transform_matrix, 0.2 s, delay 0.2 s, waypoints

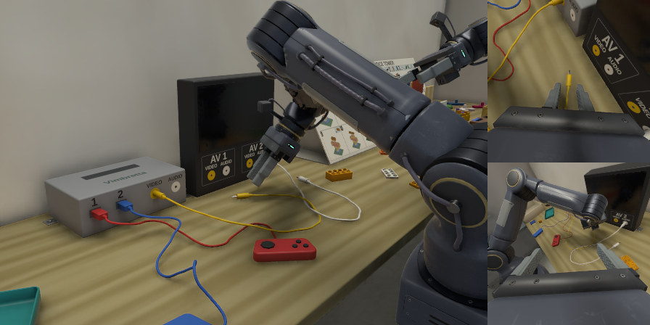R 343 -100 270, 29 86 -42, 85 -44 -30, 110. L 554 141 50, 24 54 -81, 91 -42 0, 31. Camera -126 736 365, 74 -61 -29, -63 -77 1
right matrix: 0.442 0.847 0.294 0.343 0.270 -0.439 0.857 -0.100 0.855 -0.300 -0.423 0.270; gripper: 0.110
left matrix: 0.336 0.910 0.244 0.554 0.733 -0.416 0.539 0.141 0.591 -0.002 -0.806 0.050; gripper: 0.031

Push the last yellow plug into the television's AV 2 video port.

right matrix: 0.441 0.848 0.295 0.343 0.270 -0.439 0.857 -0.100 0.856 -0.299 -0.423 0.270
left matrix: 0.338 0.909 0.246 0.557 0.733 -0.418 0.537 0.146 0.591 -0.002 -0.807 0.041
